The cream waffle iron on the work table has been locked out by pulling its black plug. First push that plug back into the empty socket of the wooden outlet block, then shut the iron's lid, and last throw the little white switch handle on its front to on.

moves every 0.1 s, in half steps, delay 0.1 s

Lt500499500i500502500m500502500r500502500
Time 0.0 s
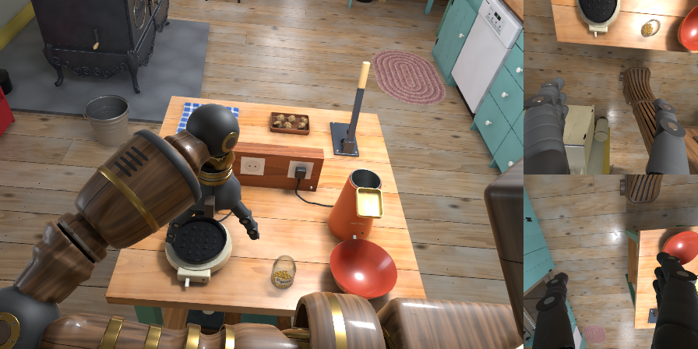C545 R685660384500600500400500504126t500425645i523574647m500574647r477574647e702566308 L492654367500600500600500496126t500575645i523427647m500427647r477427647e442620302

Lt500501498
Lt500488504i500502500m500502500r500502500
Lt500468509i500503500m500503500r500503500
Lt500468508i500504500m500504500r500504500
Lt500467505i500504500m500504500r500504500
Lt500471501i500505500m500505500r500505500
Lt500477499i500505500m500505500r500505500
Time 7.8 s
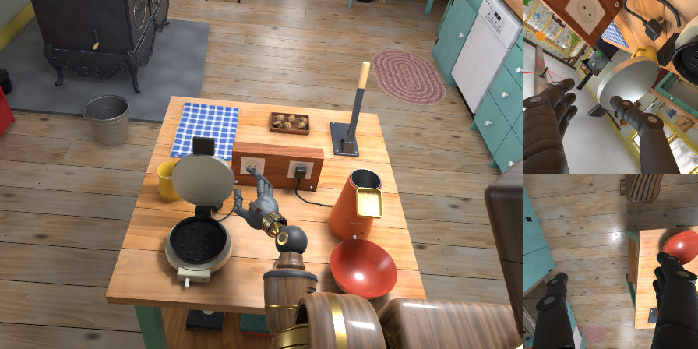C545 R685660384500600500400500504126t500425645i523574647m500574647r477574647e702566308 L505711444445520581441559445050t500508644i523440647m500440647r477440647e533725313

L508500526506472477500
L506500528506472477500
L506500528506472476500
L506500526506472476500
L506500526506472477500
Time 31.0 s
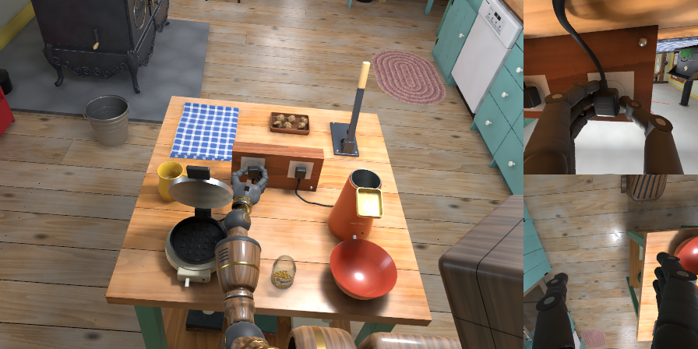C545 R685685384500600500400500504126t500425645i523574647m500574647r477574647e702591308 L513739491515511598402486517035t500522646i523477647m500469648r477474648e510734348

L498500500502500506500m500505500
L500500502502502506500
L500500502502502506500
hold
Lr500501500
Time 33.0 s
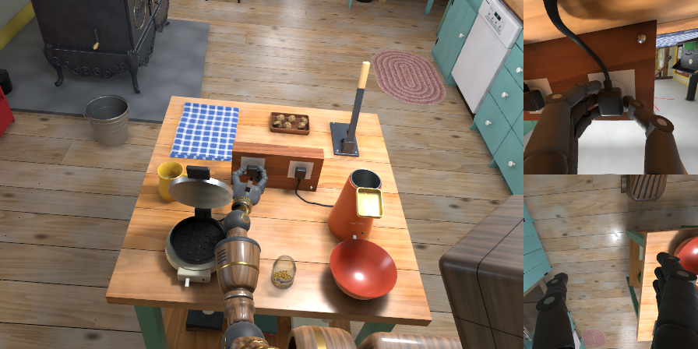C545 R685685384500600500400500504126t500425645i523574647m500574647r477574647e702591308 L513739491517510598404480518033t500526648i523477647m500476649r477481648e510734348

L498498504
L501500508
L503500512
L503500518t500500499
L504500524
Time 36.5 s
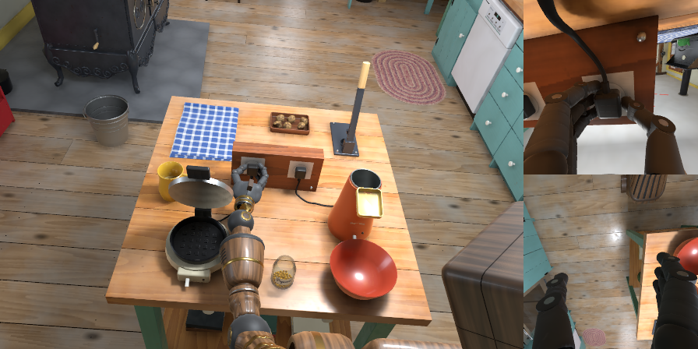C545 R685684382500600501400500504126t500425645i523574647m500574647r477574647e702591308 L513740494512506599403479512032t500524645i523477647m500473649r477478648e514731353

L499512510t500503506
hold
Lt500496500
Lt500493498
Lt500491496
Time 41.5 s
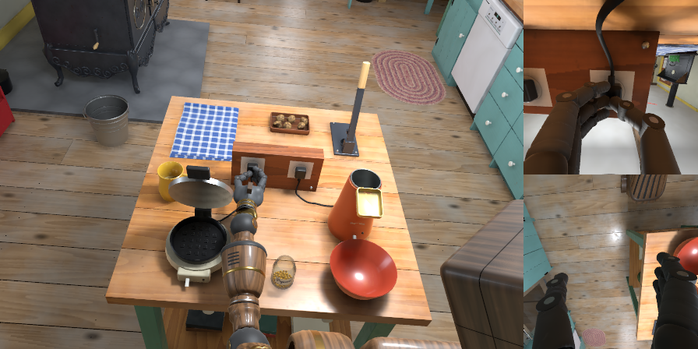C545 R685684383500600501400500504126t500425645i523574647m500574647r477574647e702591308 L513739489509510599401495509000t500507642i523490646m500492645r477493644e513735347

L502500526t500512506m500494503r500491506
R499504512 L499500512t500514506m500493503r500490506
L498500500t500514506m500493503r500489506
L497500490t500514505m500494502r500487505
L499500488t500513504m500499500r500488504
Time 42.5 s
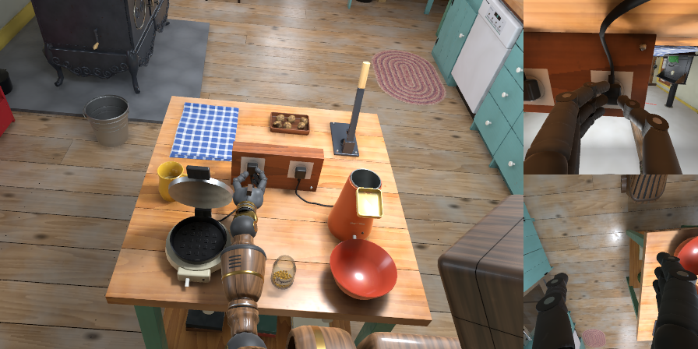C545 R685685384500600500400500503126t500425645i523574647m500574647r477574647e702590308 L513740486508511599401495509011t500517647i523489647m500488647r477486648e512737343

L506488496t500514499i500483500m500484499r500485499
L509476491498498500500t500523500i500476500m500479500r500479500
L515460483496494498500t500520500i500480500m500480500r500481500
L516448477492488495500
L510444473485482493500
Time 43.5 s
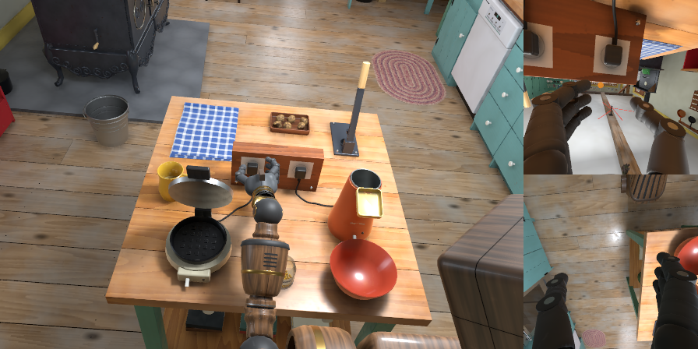C545 R685685384500600500400500504126t500425645i523574647m500574647r477574647e702590308 L515718476486527595401504484058t500539645i523463647m500463646r477464646e521739343

L491440455499466490500
L487444453503466492500
L485448451507466491500
L483452451511466491500
L481456453513468491500
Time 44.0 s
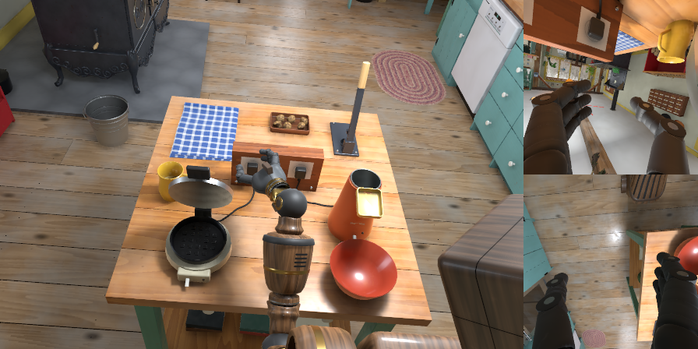C545 R685685384500600500400500504126t500425645i523574647m500574647r477574647e702590308 L512703463459529586412513454058t500539645i523463647m500463646r477464646e534738345

L479460453513468491500
L477464455513468491500
L477466457513468491500
L475468458513468491500
L473470460511468489500
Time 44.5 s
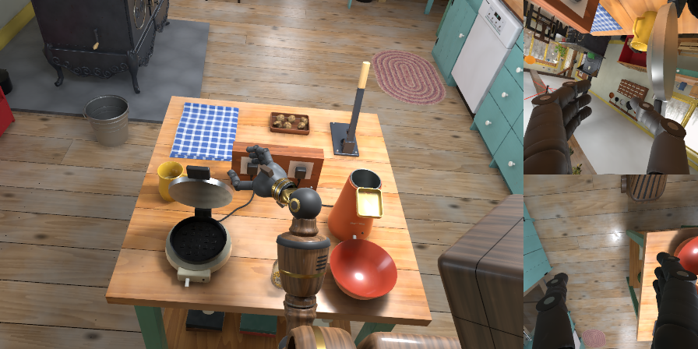C545 R685685384500600500400500503126t500425645i523574647m500574647r477574647e702590308 L505692449436523573432528432058t500539645i523463647m500463646r477464646e543737345

L471472462509468489500
L468478466505468490500
L458486473503468488500
L449496482501474490500
L441510492502486496500
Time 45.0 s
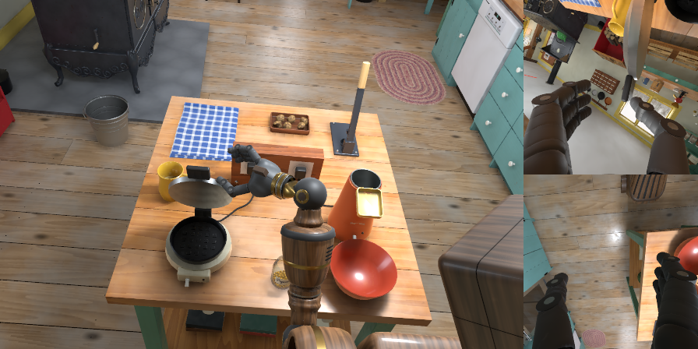C545 R685685384500600500400500504126t500425645i523574647m500574647r477574647e702591308 L495685439419526553459540418058t500539645i523463647m500463646r477464646e543733350

L442520502500494498500
L446522506
L456518507500500500500
L470512506
L484506503
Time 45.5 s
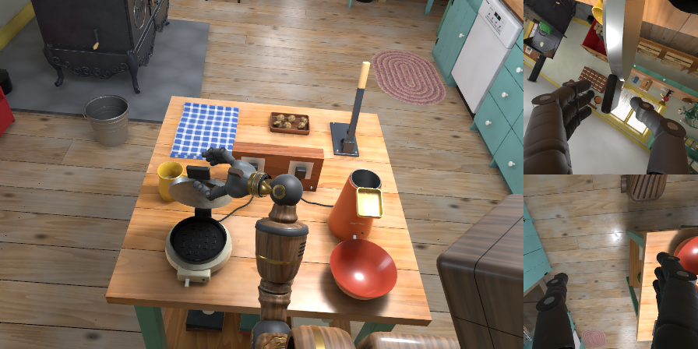C545 R685685384500600500400500504126t500425645i523574647m500574647r477574647e702591308 L480690439416528547466541416058t500539645i523463647m500463646r477464646e525734351

L494502500
hold
hold
L499502490504498498500t500493500i500507500m500507500r500507500
L499508480508494497500t500488500i500512500m500512500r500512500
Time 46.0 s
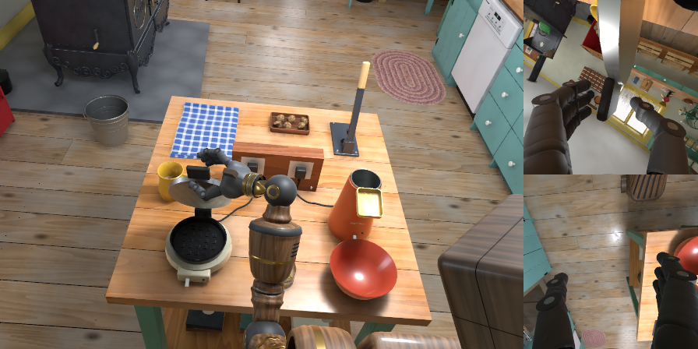C545 R685685384500600500400500504126t500425645i523574647m500574647r477574647e702591308 L478691439417528547466541416058t500539645i523463647m500463646r477464646e522734350

L500514464514488495500t500488500i500512500m500512500r500512500
L501520450520484493500t500488500i500512500m500512500r500512500
L500526444523482490500t500496499i500502500m500502500r500502500
L498532442525480488500t500485495i500508498m500507498r500507498
L498536444525480486500t500474489i500514496m500513496r500514496
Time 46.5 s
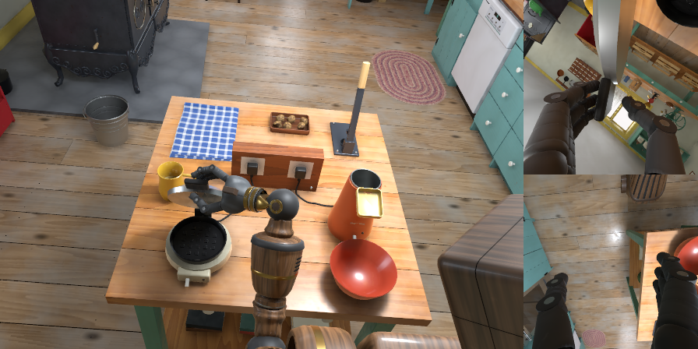C545 R685685384500600500400500504126t500425645i523574647m500574647r477574647e702591308 L478695429413526542478556420030t500525645i523477647m500477647r477477647e524739343

L498540446525482484500t500499501i500503500m500502500r500503500
L499542450525482484500t500503502m500498501
L497546452525482484500t500497500i500502500m500501500r500501500
L497550456525484482500t500488495i500506498m500506498r500506498
L497552460525486480500t500486494i500507497m500507498
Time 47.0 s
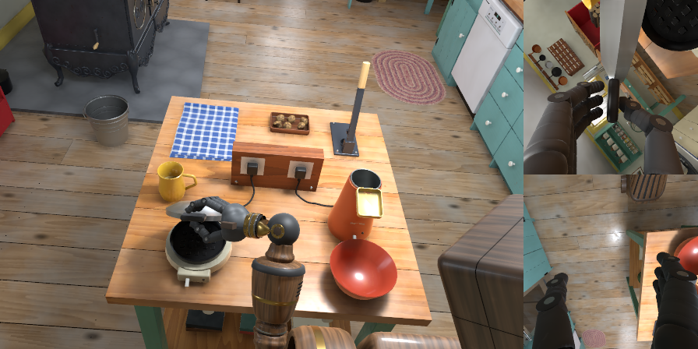C545 R685685384500600500400500504126t500425645i523574647m500574647r477574647e702591308 L477707414411530533501575434018t500517643i523482646m500481646r477482646e524745329

L498554464525488480500t500507503i500498502m500498502r500498502
L500558466525490478500t500509504i500496502r500497502
L498560470525490478500t500509503i500496502m500497502r500497502
L496560476525492478500t500506502i500498500
L497560480525494478500i500500499
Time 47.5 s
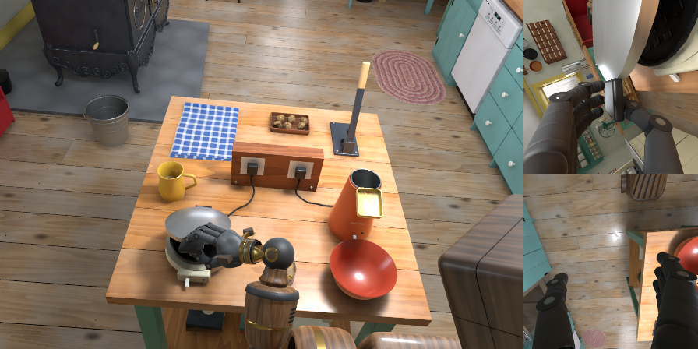C545 R685685384500600500400500504126t500425645i523574647m500574647r477574647e702591308 L477722404414539532521586453020t500520645i523482647m500482646r477482647e519749315

L499558484523496478500i500501500r500500499
L499550490519498483500t500499500
L499538492515498487500t500497500
L500530494511500489500t500496499
L500524496509500491500t500496499r500500501
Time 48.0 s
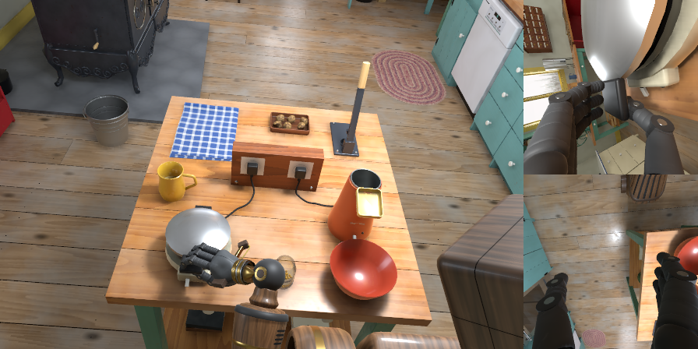C545 R685685384500600500400500504126t500425645i523574647m500574647r477574647e702591308 L477739400420547538540588474025t500524646i523482647m500482647r477482646e511749302

L500516498508500493500t500496499
L500508498
L500506498m500501500
L500504500500500498500
L500504500r500502499
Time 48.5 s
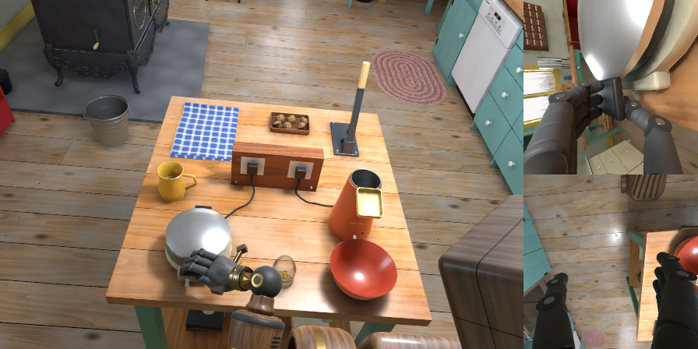C545 R685685384500600500400500504126t500425645i523574647m500574647r477574647e702591308 L477742400423548541544587479021t500520645i523481647m500481647r477481647e509749299

Li500501499m500502499
Lt500504500i500498499m500499499r500499499
L502504494t500512500i500488499m500489499r500490499
L505502488t500520500i500479499m500480499r500480499
L512498475t500522500i500476500m500474499r500474499
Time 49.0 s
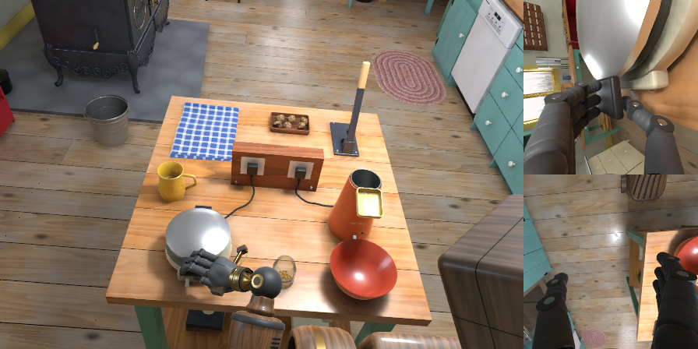C545 R685685384500600500400500503126t500425645i523574647m500574647r477574647e702591308 L477743399423549541545587479033t500526646i523475646m500475646r477475646e509749298

L518496465t500516499i500485500m500484500r500484500
L517498455502502500500i500494500m500493500r500493500
L513498453504502500500r500500501
L494504466508504495500m500501500r500501500
L475508484509506491500r500501500
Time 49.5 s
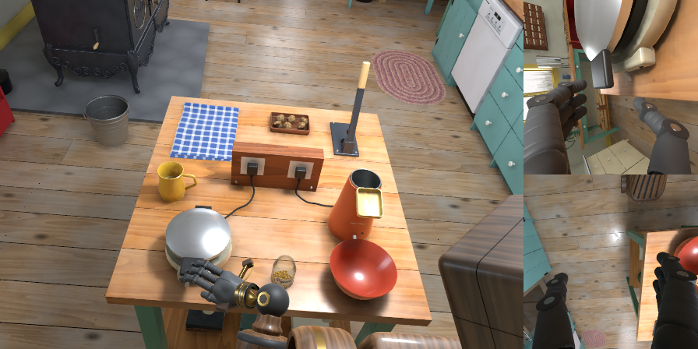C545 R685685384500600500400500504126t500425645i523574647m500574647r477574647e702591308 L481743388424549543545587481070t500544645i523457646m500456646r477456647e513749287

L465510492511506491500
L466512494511504489500
L470512494511500483500
L470510494512496477500
L472510498512494475500
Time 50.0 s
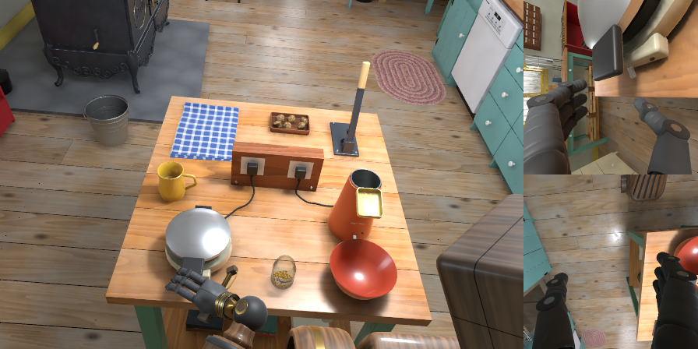C545 R685685384500600500400500504126t500425645i523574647m500574647r477574647e702591308 L472746387432552551555583489070t500545645i523457646m500457646r477457647e481735280

L474510500510492473500
L476512502510490473500
L474516506510490473500
L479518511506492477500
L489518517
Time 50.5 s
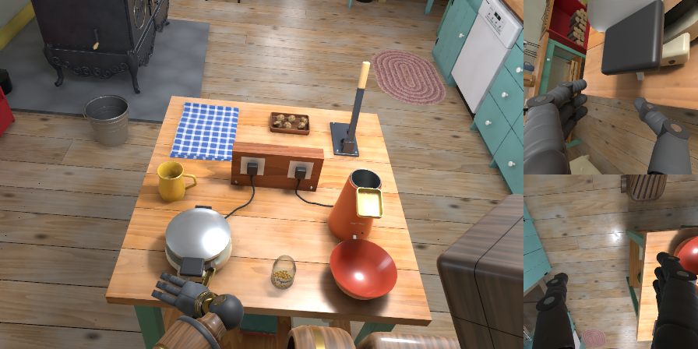C545 R685685384500600500400500504126t500425645i523574647m500574647r477574647e702591308 L465750387441562552574568502070t500545645i523457646m500457646r477457647e452704287

L495514518
L497508512
L498504506
hold
hold
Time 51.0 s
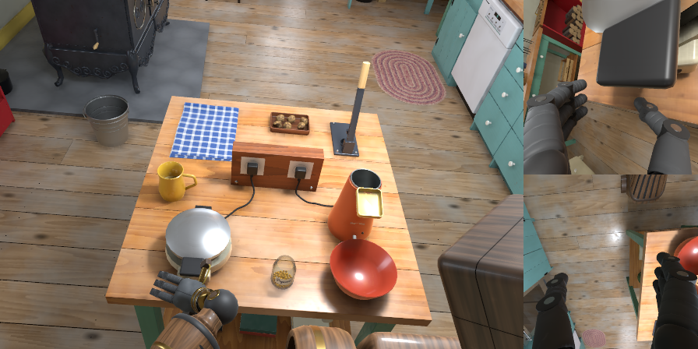C545 R685685384500600500400500504126t500425645i523574647m500574647r477574647e702591308 L464753391443564551576565503070t500545645i523457646m500457646r477457647e454707287

hold
L500500502
L500500504
L499500510
L499500514
L499500516
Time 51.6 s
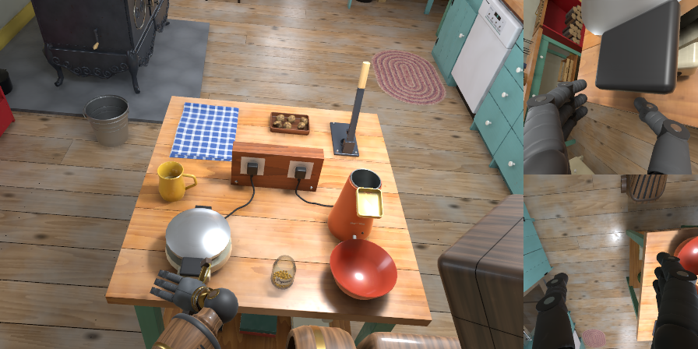C545 R685685384500600500400500504126t500425645i523574647m500574647r477574647e702591308 L464753392443564551576565503070t500545645i523457646m500457646r477457647e455710287

L499496516
L501490508
L500482502
L500476502
L500474502
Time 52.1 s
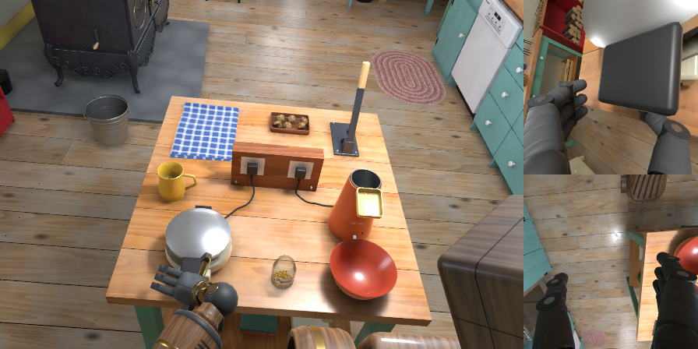C545 R685685384500600500400500503126t500425645i523574647m500574647r477574647e702591308 L463752394443564551576565502071t500545645i523457646m500457646r477457647e456712289

L500478494502498500500
L501486482502496500500t500499501
L512490465502484498500
L523490454500474498500
L527492456500470500500
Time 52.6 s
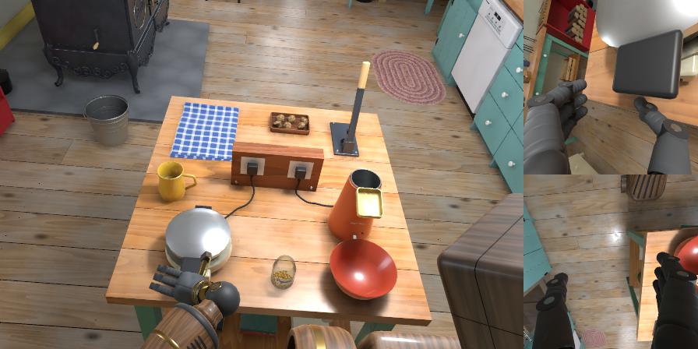C545 R685685385500600500400500504126t500425645i523574647m500574647r477574647e702591308 L464747390441564549576565507070t500544645i523457646m500457646r477457647e451704290

L526494464500470502500
L520496475500476502500
L515498483500482502500
L507500489t500501499
L502500494500496500500
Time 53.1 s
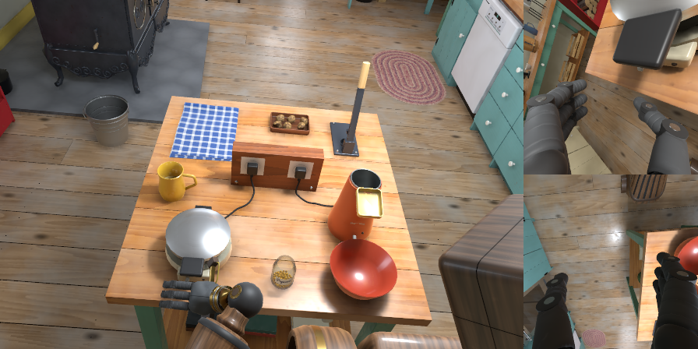C545 R685685384500600500400500503126t500425645i523574647m500574647r477574647e702590308 L470745381431564533572565525070t500544645i523457646m500457646r477457647e473730288

hold
L498498500500500500500
hold
hold
hold
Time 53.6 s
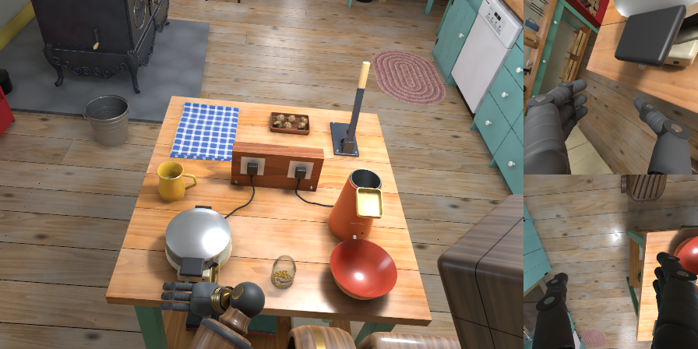C545 R685685384500600500400500503126t500425645i523574647m500574647r477574647e702591308 L470745380430564532571565526070t500545645i523457646m500457646r477457647e474731288

hold
hold
hold
hold
hold
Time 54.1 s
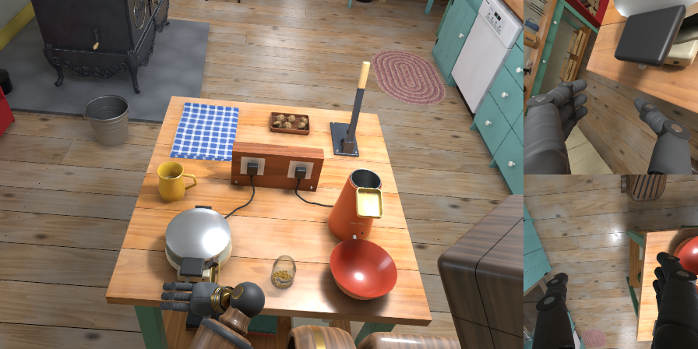C545 R685685384500600500400500504126t500425645i523574647m500574647r477574647e702591308 L470745380430564532571565526070t500545645i523457646m500457646r477457647e474731288

hold
L500500500
hold
hold
hold
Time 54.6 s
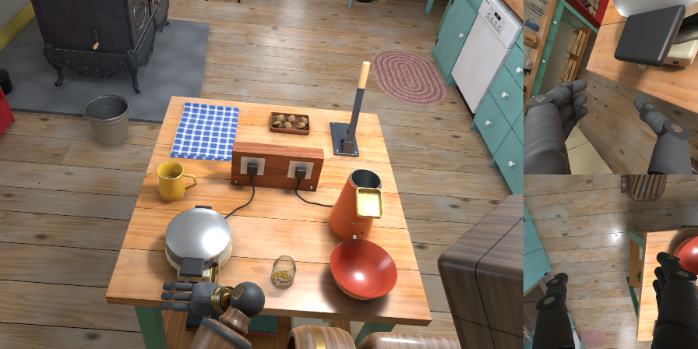C545 R685685384500600500400500504126t500425645i523574647m500574647r477574647e702591308 L470745380430564532571565526070t500545645i523457646m500457646r477457647e475731288

hold
hold
hold
hold
hold
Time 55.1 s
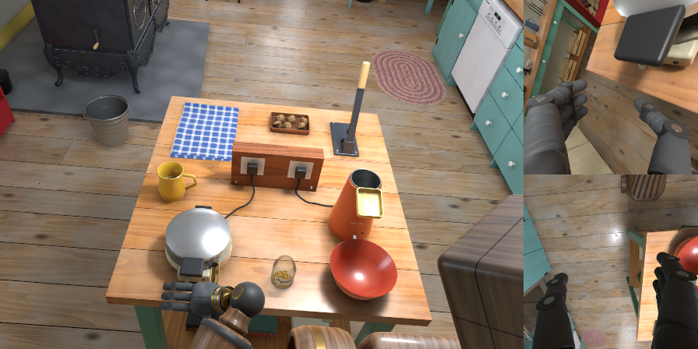C545 R685685384500600500400500504126t500425645i523574647m500574647r477574647e702591308 L470745380430564532571565526070t500545645i523457646m500457646r477457647e475731288

done
